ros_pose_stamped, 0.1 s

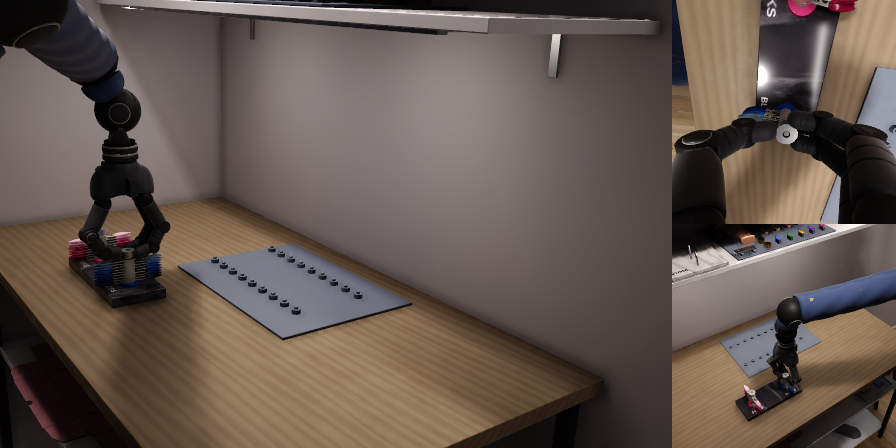R 534 -590 75, 0 -1 -100, 82 -57 0, 12, tips 0 -19 158, 15 13 159, -15 19 160. Base. Camera -593 -1293 534, 92 26 -29, 28 -96 3
pose: {position: {x: 0.5345, y: -0.5905, z: 0.0746}, orientation: {x: 0.885, y: 0.466, z: -0.001, w: 0.003}}
gripper: {position: 0.0121}
thumb: {thumb_x: 0.0000, thumb_y: -0.0187, thumb_z: 0.1581}
index: {index_x: 0.0152, index_y: 0.0130, index_z: 0.1593}
middle: {middle_x: -0.0152, middle_y: 0.0187, middle_z: 0.1603}
base: {forward: 0.0000, left: 0.0000, turn_left: 0.000}

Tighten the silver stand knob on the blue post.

pose: {position: {x: 0.5342, y: -0.5915, z: 0.0748}, orientation: {x: 0.882, y: 0.471, z: -0.001, w: 0.002}}
gripper: {position: 0.0000}
thumb: {thumb_x: 0.0000, thumb_y: -0.0177, thumb_z: 0.1576}
middle: {middle_x: -0.0152, middle_y: 0.0172, middle_z: 0.1599}
base: {forward: 0.0000, left: -0.0001, turn_left: -0.001}
